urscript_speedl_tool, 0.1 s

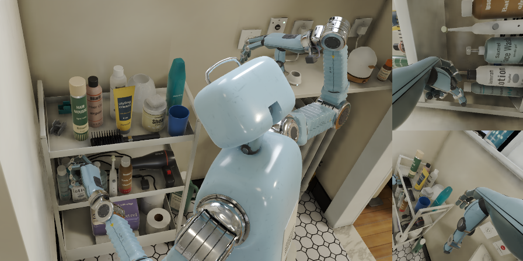R 300 688 1028, 0 100 0, -81 0 59, 108, tips 16 23 126, 25 155 127, 7 155 127, -11 156 122, -28 156 103. L -268 1119 883, -82 55 12, 7 31 -95, 52, tips 16 -55 128, 25 -123 127, 7 -123 127, -9 -63 72, -20 -61 63. Camera 1749, 10 69 72, 99 -14 0

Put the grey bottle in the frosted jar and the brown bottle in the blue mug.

speedl(in_tool([0.000, 0.000, 0.000, 0.00, 0.00, 0.00]), a=5) # right
rq_move(0) # right
set_thumb([0.000, 0.000, 0.000]) # right
set_index([0.000, 0.000, 0.000]) # right
set_middle([0.000, 0.000, 0.000]) # right
set_ring([0.000, 0.000, 0.000]) # right
set_little([0.000, 0.000, 0.000]) # right
speedl(in_tool([0.007, -0.063, 0.050, 0.00, 0.00, 0.00]), a=5) # left
rq_move(132) # left
set_thumb([0.000, 0.000, 0.000]) # left
set_index([0.000, 0.000, 0.000]) # left
set_middle([0.000, 0.000, 0.000]) # left
set_ring([0.000, 0.000, 0.000]) # left
set_little([0.000, 0.000, 0.000]) # left
